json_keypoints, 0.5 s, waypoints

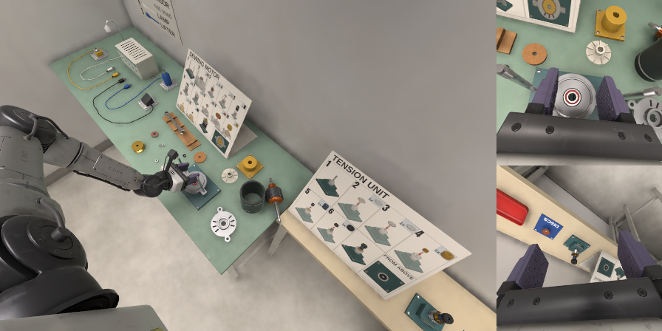R 326 -512 1109, 18 1 -98, -71 69 -13, 94. L 334 485 952, 82 -1 -57, -2 -100 -1, 52. Base. Head 45 61. Camera 206 46 1731, 34 34 -88, 71 -71 0
{"right": {"points": [304.1, -512.9, 1226.5, 366.7, -551.3, 1115.8, 285.2, -472.9, 1101.3]}, "left": {"points": [235.7, 486.3, 1020.7, 333.4, 448.9, 951.7, 334.7, 520.8, 952.1]}, "base": [0.0, 0.0, 0.000], "head": [0.787, 1.066]}

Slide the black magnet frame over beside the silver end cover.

{"right": {"points": [304.1, -512.6, 1226.3, 366.7, -551.0, 1115.6, 285.2, -472.6, 1101.1]}, "left": {"points": [235.9, 487.6, 1116.1, 333.3, 436.2, 1047.2, 335.2, 536.0, 1047.7]}}
